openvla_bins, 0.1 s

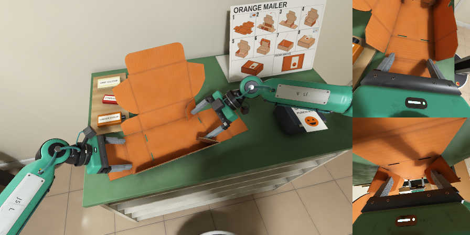R 90 22 671, -72 58 38, 35 78 -52, 106. L -179 125 635, 72 12 68, 36 77 -52, 90. Base. Camera 612, -1 -56 -83

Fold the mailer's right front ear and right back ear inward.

131 127 128 128 128 128 229 128 128 128 128 128 128 209 128 128 128
